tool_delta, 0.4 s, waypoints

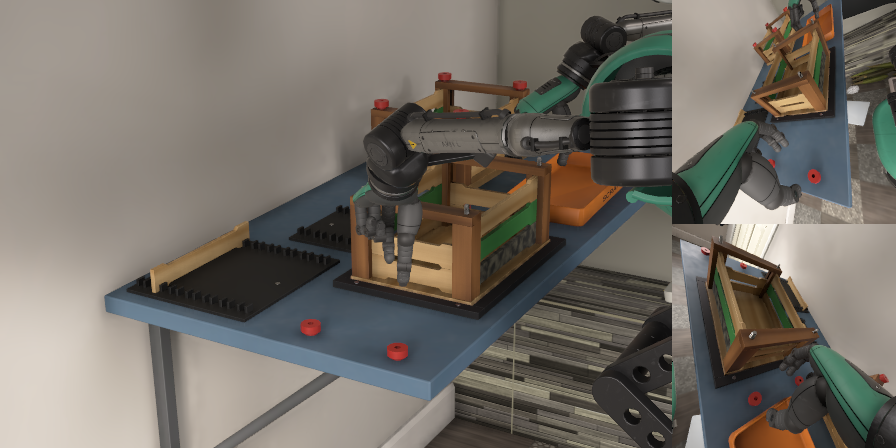R 317 547 1748, 0 100 0, -99 0 -15, 58, tips 15 10 124, 23 83 125, 7 83 125, -10 41 64, -22 40 58. L 64 536 1298, -2 100 0, 7 0 -100, 58, tips 15 -10 124, 23 -83 125, 6 -83 125, -10 -41 64, -21 -39 58. Base. Camera 667, -1 35 94, 100 3 0

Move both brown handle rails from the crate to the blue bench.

R513539452501501455501t500500500i500500500m500500500r500500502l501500501 L517413461500501538499t500499500i501500500m500500500r500501501l501500501 B500500500
